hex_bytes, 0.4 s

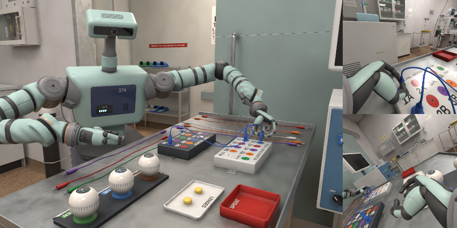R -144 223 736, 74 21 64, 64 5 -77, 10, tips 15 23 91, 15 55 91, 5 37 62. L 310 277 888, -44 72 -53, -75 3 66, 1, tips 17 -29 90, 16 -48 92, 5 -38 53. Base. Camera 1194, 0 21 98, 100 0 0

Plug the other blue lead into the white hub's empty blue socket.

7FE805801800800800DE280080080080080080080080080080381D832800800800FFF8077BC7BC8188447AC800800800800800800
